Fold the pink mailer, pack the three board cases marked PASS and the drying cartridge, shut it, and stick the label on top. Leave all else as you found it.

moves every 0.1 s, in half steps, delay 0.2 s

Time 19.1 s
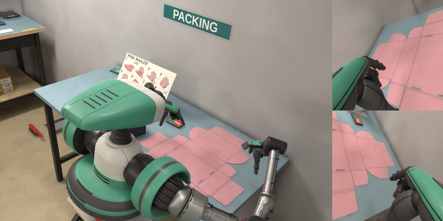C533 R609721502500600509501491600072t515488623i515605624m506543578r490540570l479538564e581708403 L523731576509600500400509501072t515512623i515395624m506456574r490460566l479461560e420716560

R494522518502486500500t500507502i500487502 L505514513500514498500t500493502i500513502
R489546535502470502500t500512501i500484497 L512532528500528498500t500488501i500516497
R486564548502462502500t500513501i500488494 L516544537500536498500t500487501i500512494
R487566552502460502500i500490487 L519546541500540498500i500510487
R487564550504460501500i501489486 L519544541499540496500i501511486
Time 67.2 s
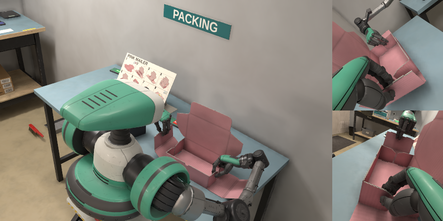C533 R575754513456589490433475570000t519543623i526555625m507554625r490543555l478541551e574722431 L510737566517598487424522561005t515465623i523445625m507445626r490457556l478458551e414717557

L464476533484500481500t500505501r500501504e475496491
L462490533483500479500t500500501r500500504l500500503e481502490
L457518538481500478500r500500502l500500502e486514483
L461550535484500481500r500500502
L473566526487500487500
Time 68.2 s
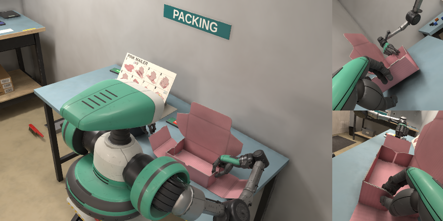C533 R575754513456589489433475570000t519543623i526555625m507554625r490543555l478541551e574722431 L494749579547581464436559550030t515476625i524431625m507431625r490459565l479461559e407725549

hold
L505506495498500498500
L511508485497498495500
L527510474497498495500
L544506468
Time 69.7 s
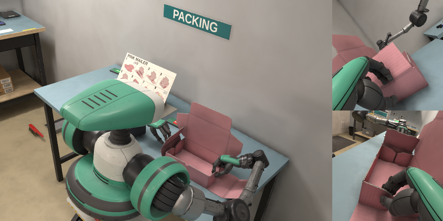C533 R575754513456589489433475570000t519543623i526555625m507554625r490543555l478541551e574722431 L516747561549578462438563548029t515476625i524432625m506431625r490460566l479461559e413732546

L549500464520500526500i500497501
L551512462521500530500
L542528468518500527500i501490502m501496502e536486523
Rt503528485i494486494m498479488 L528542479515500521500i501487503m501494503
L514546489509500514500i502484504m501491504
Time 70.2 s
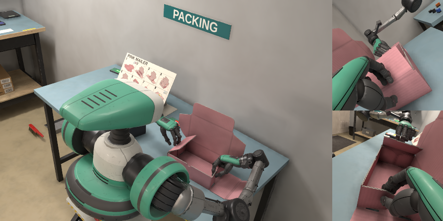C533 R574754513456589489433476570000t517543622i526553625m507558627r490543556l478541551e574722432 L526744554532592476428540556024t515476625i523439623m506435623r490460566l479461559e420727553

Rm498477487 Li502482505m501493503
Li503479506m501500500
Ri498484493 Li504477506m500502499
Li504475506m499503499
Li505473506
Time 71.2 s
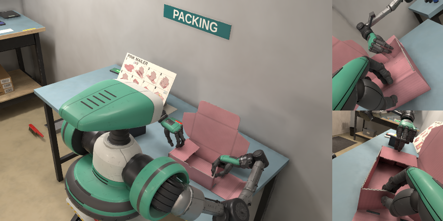C533 R574754512456589488433476570000t516544622i524553625m506558627r490543556l478541551e574722432 L528745552526595483425531558026t515476625i522440622m506430625r490460566l479461559e423725555

Rt504528485i497484492m498478488 L510492498484502483500i506470502
L509490496486500485500i502489500
L509496494494500493500i497515499
L512502491502500502500i496520499
L516506490506500507500i497515499
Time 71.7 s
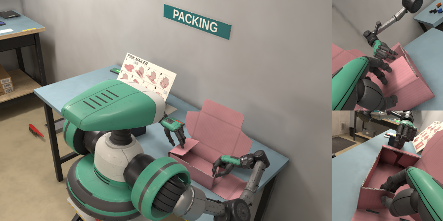C533 R575754513455589488433475570000t517544622i529552625m508558627r490543556l478541551e574722432 L530743551534590473429544555041t515476625i528410627m506431625r490460566l479461559e422728553

L514512491506500509500
L511522493507500513500m501498501
L507532496509500514500
L509544496512500516500i499502499
L509548494510500516500
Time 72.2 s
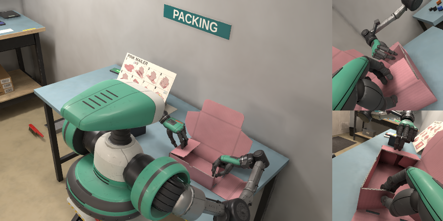C533 R575754513455589488433476570000t517544622i529552624m508559627r490543556l478541551e574722432 L532744549531592476427539557031t515476625i524430626m506432624r490460566l479461559e425727554

L507548496507500513500
Rt504527485i491484492 Lm500496503
R507504503 L507504505500500500500i499500501m500494504
Lt501500499
Li499500501m501493504
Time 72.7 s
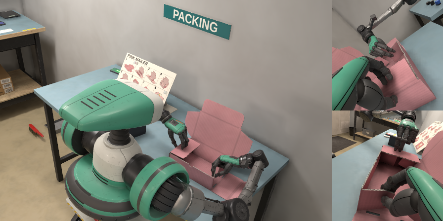C533 R574754513456589488433476570000t516544622i528552624m508559627r490543556l478541551e574722432 L533744549527594481426533558030t515477625i524431624m506433623r490460566l479461559e427726555

R500506502
L500508498t500499500
Rt506528485m497479489 Lm500495502
Li501500500
R500504500502500500500t504519491i495489495m498486493 L500510498
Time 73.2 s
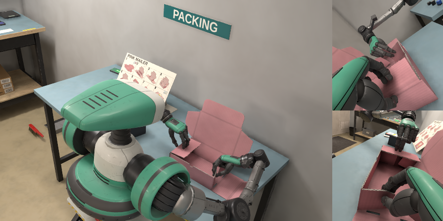C533 R575754513455589488433476571000t516544622i526553625m508559627r490543556l478541551e574721432 L534744550528594481426534558032t515477624i523430626m507430626r490460566l479461559e427726555

R504496501t501505498i499498499m502495498 L500514498
R508490498505500497500t501500500i501501500m502500500 L500516498
R513486495508502492500t501499500i501501500m501501500 L500516498
R512486491513504487500t500499499i501502499m501502499
R512486487516504482500t500499499i500502499m501503499
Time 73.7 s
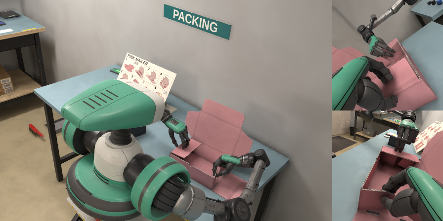C533 R576753513456589489433476570000t516542623i526554625m507559628r490543556l478541551e575721432 L534744550528594481426534558033t515477624i524429626m506429626r490460566l479461559e427726555

R510488488518502480500t500493500i501507500m500506499r500499502l500499501 Li499502499m500498501
R507488492518500480500t500484501i500513500m499509499r500497503l501497503
R503490497518500478500t499483502i500514501m499510499r500498506l501498505 Lm500499501
R505490503518500478500i498510500r500499504 Lt500498500m500500501
R508490510518500478500i497505501l500500502 L500514498t500494499i500503500m500503500r500500499l500500499
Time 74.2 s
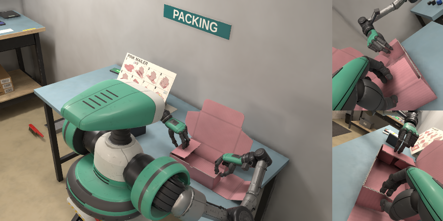C533 R579749511470595502430477568015t516534623i527562625m507566626r490542558l478540552e576722423 L534744550528594481426534558033t515477624i524429625m506428625r490460566l479461559e427726555

R516492519516498482500t500497500r500500502l500501503 Lt500490498i500505499m500505499r500500497l500500497
R520494526515496486500m499500500 Lt500494499i500503500m500503500
R526498533512496491500t500499500r500500502 Lm500503499r500500497l501500497
R529502539509496494500r500500502l500500501 Lr500500497
R529510539503496497500r500500502 Li500504499m500504499l500499498
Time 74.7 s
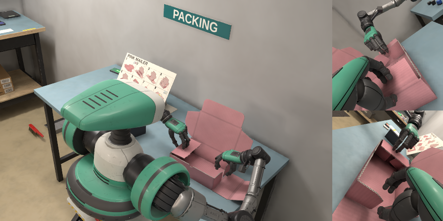C533 R582747515487598516426479564036t515522624i524573626m507573626r490541563l478540558e576722420 L534744549528594481426534558030t515475624i524430625m506429625r490460563l479461557e427726555

R526512533502496498500r500500502l500499501 Lr500499498l500499498
R516508519 Lt500496499i500503499m500502500r500499498
Li500503500l500499499
Rl501500500 Lt500495499r500499499
Lt500494499i500504500
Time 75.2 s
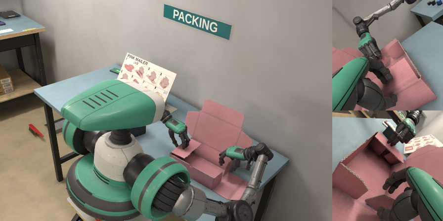C533 R588749523489597520423479560037t515521624i524573626m506573626r490540566l478539559e576720429 L534744550528594480426534558030t515475624i524429625m506430624r490459560l479460554e427726555

R500502500i500497500m500498500 Lr499499499l500500499
Rt500504501i500494500m500494500 Lt500495499
Ri500494500 Lt500496499i500503499
Rt500505500i500493500m500494500 Lt500497499m500501500l501500500
Rt500506500i500493500m500494500 Lt500497500i500503500r500500501l501500501
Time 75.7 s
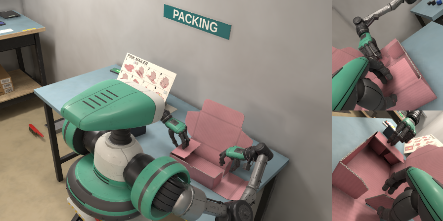C533 R588749523489597520423479560031t515523625i524569626m506569626r490540566l479539559e576720429 L534744550528594480426534558030t515474624i524429625m506430624r490458558l478459553e427726555

Rt500506500i500493500m500494500 Lt500495499m500502500
Rt500506500i500493500m500494500 Lt501494499i500504500
Rt500506500i500493500m500494500
Rt500506499i500493499m500494499 Lr500500499l500500499
Rt500506499i500493499m500494499 Lt500496499i500503499
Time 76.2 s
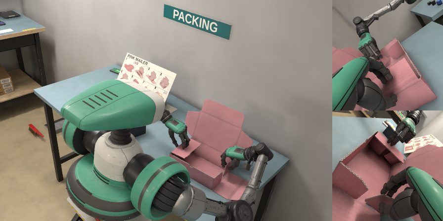C533 R588749523489597520423479560013t515531625i524558626m506560626r490540566l479539559e576720429 L534744550528594480426534558030t515474624i524429625m506430624r490458559l479459554e427726555

Rt500506500m500495500 Lt500497499m500501500
Rm500496500 Lt500497500i500503500r500500501l501500501
Rt501506498i499497499m500498499 Lt500495500
Rt502516492i497492496m500494495r500500497l500500498 Lt500494499i500504500m500502500
Rt503525488i496487494m499489493 Lm500503500r500500499
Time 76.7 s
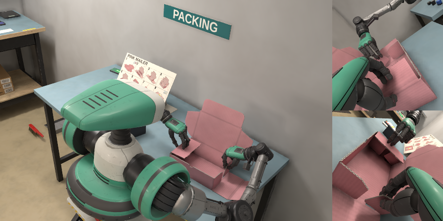C533 R588749523489597520423479560000t515537625i524552626m506553626r490540566l479539559e576720429 L534744550528594480426534558030t515475624i524429625m506430624r490458559l479459553e427726555

R500504498502500500500t503525488r500500497l501500497 Lt500496499m500502500l500500499
R496508493505500497500t503525489i497486494m499489494r500500497 Lt500497499i500503499
R495514489507500494500r500500497l501501498 Lt500498500i500502500m500501501r500500501l500500501
R493518487507500494500r500500497l500500498 Lt500499500m500501500r500500502l501501502
R491518488507502494500r500500497l500500498e497508468 Lr500501503l501501503
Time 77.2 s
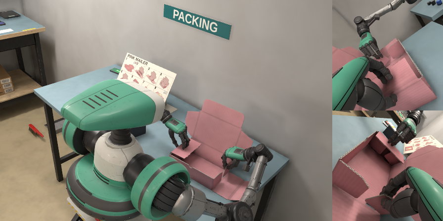C533 R588749522491597522423479560000t515539623i525550625m507552624r490540562l479539556e576721428 L534745549527594480426534558028t515473624i524430625m506430625r490458558l478459553e427726555

R491520488507502494500 L500508500
R491520488507502494500i494488494r500501497l500501498 Lt500501500r500501502l500500502
R492522490507502494500 Lr500500502
R492518492
Rt505525489i496487494r499501499l500501499 Li500499500l500500501
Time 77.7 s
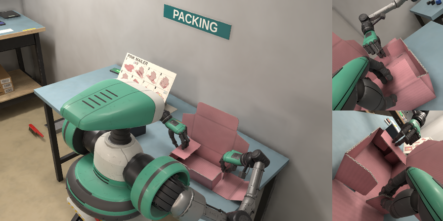C533 R586752519497596529423479560000t515539623i524550625m508552624r491541558l479540553e575723420 L534745549527594481426533558029t515475624i524431625m506431625r490460562l479460556e427726554

Lm500499500r500500501
hold
Rt505524489r500502499l500501499 Ll501501501
L502504500501500504500r500500501
L500490500502500508500t500501500i500498500
L500474502507500513500t500502501i500497501m500498501r500500502l500500501
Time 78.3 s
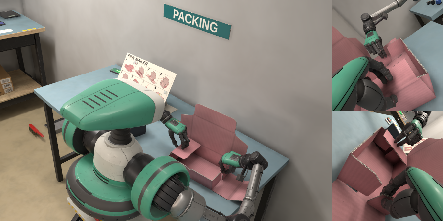C533 R586753519498595531423479560000t514540623i523551625m508553624r490543556l478542551e574724417 L534745549527594480426533558030t515475624i523431625m506430624r490459564l479461558e427726554

L503460505517498513500t500503501
L506452509525496511500t500502500i500498500
L507450511531496510500m500499500
L509452514535498509500
L516456517539498510500
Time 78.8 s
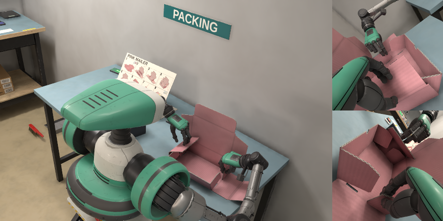C533 R586753519498595531423479560000t514540623i523551625m508553624r490543556l478542551e574724417 L534737551519598493422519560035t514478625i523428625m506428625r490459566l479461559e430722558

Rt506524489m497488494 L518464518535500509500
L513480512521500503500
L503494505
hold
hold
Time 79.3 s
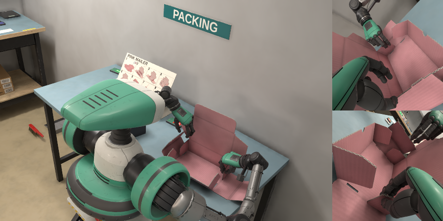C533 R585753519498595530422479560000t514540623i523551625m505553624r490543556l478542551e574724417 L537729556513598518421499562035t514478624i523428625m506428625r490459566l479461559e438714562

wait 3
L500500500
hold
hold
L520504487508500510500
L538512477517500521500
L545530474523500528500
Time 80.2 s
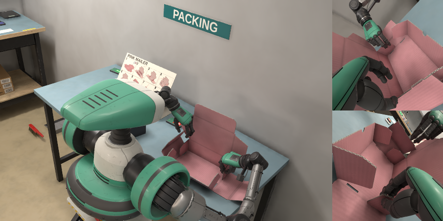C533 R585753519498595530422479560000t514540623i523551625m505553624r490543556l478542551e574724417 L536729556513597518421499561035t514478624i523428625m506428625r490459566l479461559e437714562

Ri496485493m500489494 L533550482520500526500
L515554495515500519500
L501546504508500510500
L493538508506500507500
L492536508505500505500
